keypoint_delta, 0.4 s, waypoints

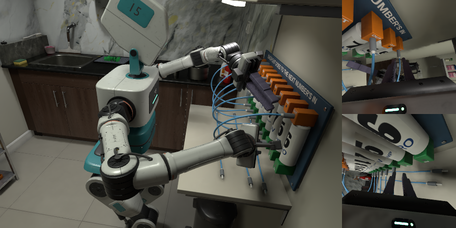R 334 465 617, 57 52 64, -13 82 -56, 23. L 309 266 571, 33 36 -87, -4 -92 -40, 23. Base. Camera 582, 2 48 88, 100 -4 0

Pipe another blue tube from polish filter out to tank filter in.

R452540448531536442506529444 L395460586523566537508554556 B500500500
